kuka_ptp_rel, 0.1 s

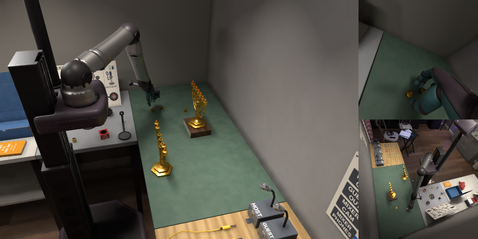R joints -48 80 6 76 -4 -13 -7, 407 490 73, 0 0 -100, 52 85 0, 36, tips 15 21 124, 24 72 125, 7 72 125, -10 40 66, -21 39 60. Torso joints 883. Base. Camera 205 -1037 1024, 20 79 -58, 97 -24 0

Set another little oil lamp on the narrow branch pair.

GRIP(36.8)
